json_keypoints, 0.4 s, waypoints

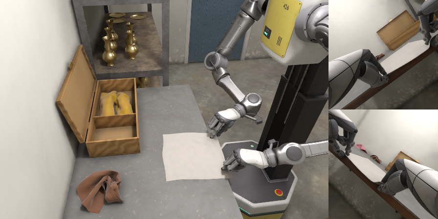R 403 205 9, 55 18 -82, 78 25 57, 0, tips 17 41 135, 18 58 136, 7 47 80, -11 43 71. L 405 386 9, 56 -8 -83, -82 11 -56, 0, tips 17 -40 134, 18 -60 137, 7 -47 80, -11 -44 71. Base. Camera 710 925 742, -9 -78 -61, -99 12 0
{"right": {"points": [337.6, 183.1, 107.5, 395.2, 202.2, 3.5, 410.8, 207.2, 15.0], "thumb": [16.9, 41.2, 135.4], "index": [17.7, 57.6, 136.2], "middle": [6.9, 47.1, 80.0], "ring": [-10.8, 43.3, 71.4]}, "left": {"points": [337.7, 396.3, 108.4, 396.3, 387.6, 3.6, 412.7, 385.4, 14.8], "thumb": [16.8, -40.2, 134.3], "index": [17.7, -60.0, 136.8], "middle": [6.6, -46.9, 80.1], "ring": [-10.7, -43.6, 71.3]}, "base": [0.0, 0.0, 0.000]}

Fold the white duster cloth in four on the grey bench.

{"right": {"points": [339.1, 183.2, 108.2, 396.4, 201.7, 3.9, 412.3, 206.9, 15.5], "thumb": [19.0, 58.4, 129.7], "index": [20.1, 42.1, 130.5], "middle": [6.9, 47.1, 77.5], "ring": [-10.8, 43.3, 69.3]}, "left": {"points": [338.1, 397.1, 108.2, 396.0, 388.6, 3.0, 412.5, 386.3, 14.2], "thumb": [17.9, -46.7, 134.7], "index": [18.2, -55.7, 136.0], "middle": [6.6, -47.2, 80.9], "ring": [-10.7, -42.8, 71.4]}}
